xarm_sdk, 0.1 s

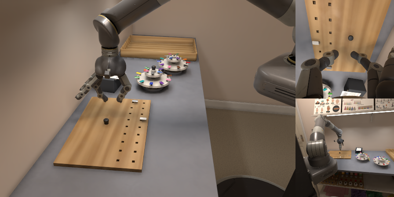R 566 440 124, 1 1 -100, 70 71 2, 33, tips 0 -30 176, 30 124 158, 0 27 178, -30 124 157. Base. Camera -113 880 580, 63 -59 -50, -67 -74 2
arm.set_servo_cartesian([565.7, 440.4, 123.7, 179.0, 0.2, 135.4])
arm.set_gripper_position(187)
arm.move_thumb(0.0, -29.6, 175.9)
arm.move_index(30.3, 123.7, 157.9)
arm.move_middle(0.0, 27.1, 178.0)
arm.move_ring(-30.3, 124.3, 157.3)
base.move(0.0, 0.0, 0.0)

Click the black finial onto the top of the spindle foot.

arm.set_servo_cartesian([556.8, 472.7, 97.5, 178.7, 0.0, 135.5])
arm.move_thumb(0.0, -29.3, 175.8)
arm.move_index(30.3, 125.1, 157.3)
arm.move_middle(0.0, 27.2, 177.9)
arm.move_ring(-30.3, 124.9, 157.4)
